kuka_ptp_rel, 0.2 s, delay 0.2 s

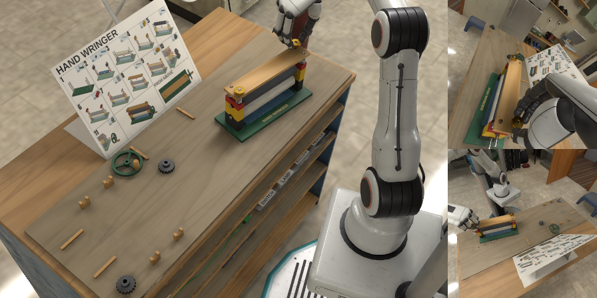R joints 65 28 72 -2 114 -150, 402 -446 199, 2 1 -100, 72 70 3, 19, tips 21 42 176, 33 85 178, 9 80 178, -15 61 79, -31 60 72. Torso joints 410. Camera 212 754 1172, 20 -59 -78, -94 -33 1

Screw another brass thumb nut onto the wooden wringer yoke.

PTP_REL {A1 0.77, A2 -4.43, A3 6.29, A4 6.65, A5 -10.44, A6 11.31}
GRIP(3.5)
SET_thumb({thumb_x 0.8, thumb_y 4.8, thumb_z -1.5})
SET_index({index_x -0.2, index_y -2.8, index_z -0.9})
SET_middle({middle_x 0.3, middle_y -2.8, middle_z -0.8})
